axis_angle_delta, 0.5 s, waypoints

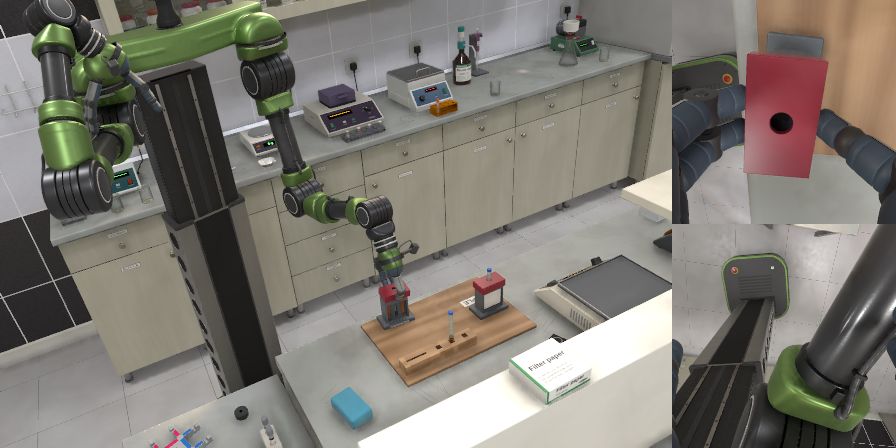R 249 -230 1628, 6 0 -100, 2 -100 0, 126, tips 0 -75 146, 12 74 147, -12 74 147. L 538 234 1040, -9 11 -99, 95 -29 -12, 37, tips 0 26 144, 12 -28 146, -12 -28 146. Base. Camera 1487 -518 1995, -72 46 -51, 59 79 -13

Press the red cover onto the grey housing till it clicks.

right position: 0.1 0.0 0.0
left position: -0.5 -0.3 -0.4; rotation: 0.24 -0.97 -0.01 2.1; gripper: 2.2; thumb: 0.0 -2.6 -1.0; index: 0.0 2.4 -0.8; middle: 0.0 2.5 -0.8
base: 0.0 0.0 0.0
